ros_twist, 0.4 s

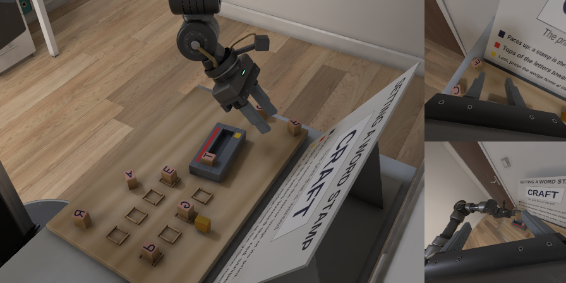R 401 -78 478, 57 75 -33, 67 -66 -34, 110. L 666 187 92, 64 3 -77, 6 -100 1, 44. Camera 836 -460 680, -29 65 -70, 92 38 -3

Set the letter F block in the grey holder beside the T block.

right_twist: {linear: {x: 0.000, y: 0.000, z: 0.000}, angular: {x: 0.00, y: 0.00, z: 0.00}}
right_gripper: {position: 0.110}
left_twist: {linear: {x: 0.069, y: 0.093, z: -0.003}, angular: {x: -0.01, y: 0.05, z: 1.48}}
left_gripper: {position: 0.044}
